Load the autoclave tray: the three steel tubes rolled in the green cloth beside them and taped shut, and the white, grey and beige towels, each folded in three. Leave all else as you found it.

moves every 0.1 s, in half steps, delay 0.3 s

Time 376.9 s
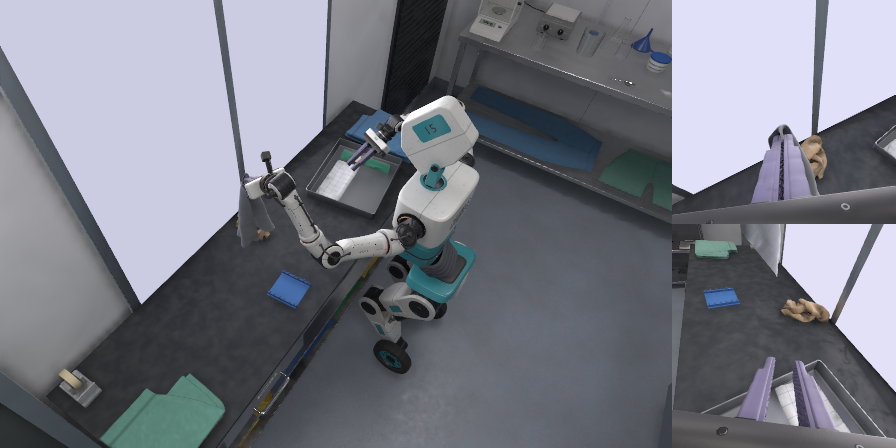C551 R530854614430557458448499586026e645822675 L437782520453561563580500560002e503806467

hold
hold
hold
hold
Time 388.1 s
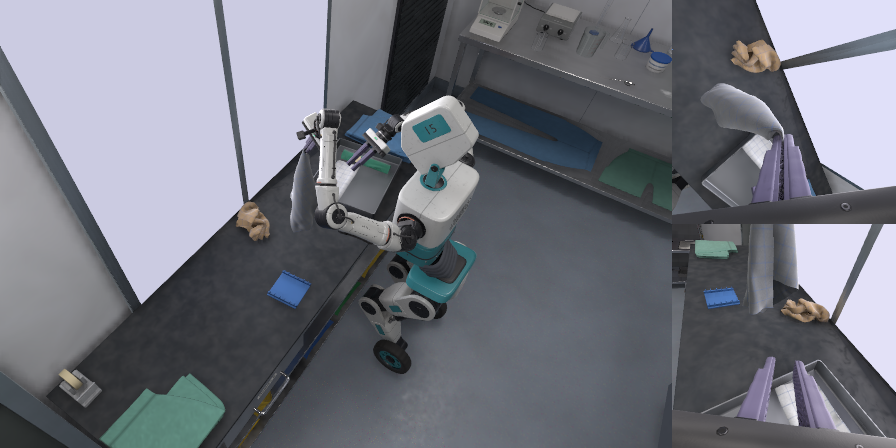C551 R530854614430557458448499586026e645822675 L485792572474586543443450566002e506787490

hold
hold
hold
hold
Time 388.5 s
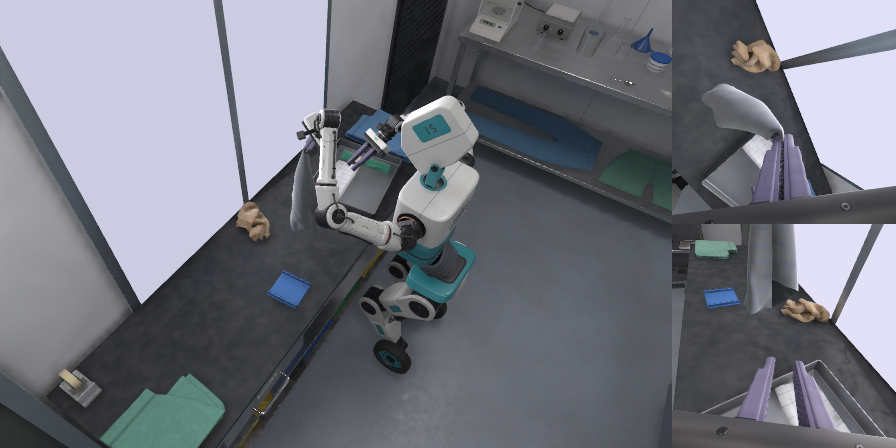C551 R530854614430557458448499586026e645822675 L485792572474586543443450566002e506787490

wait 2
L502500500503500492500
L504502501507500485500
L504502501509500481500
L504502503512500480500
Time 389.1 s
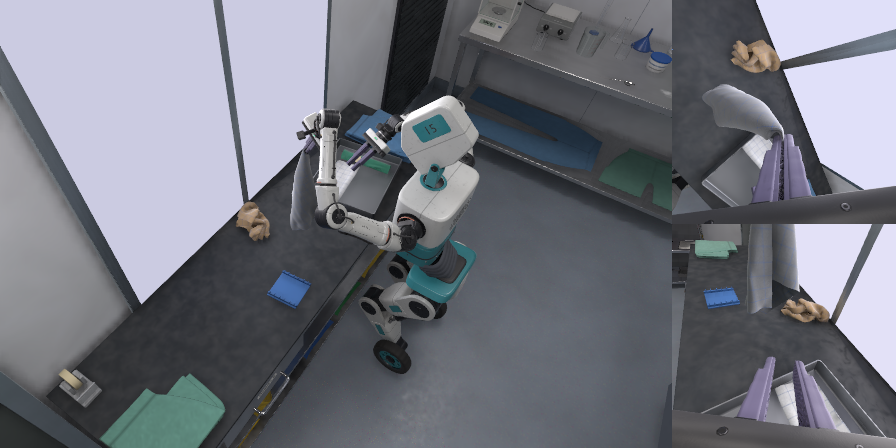C551 R530854614430557458448499586026e645822675 L485792572474586543443450566002e506787490

L506502503512500478500
L508502501512500476500
L508500501515500474500
L508500501515500472500e492520485
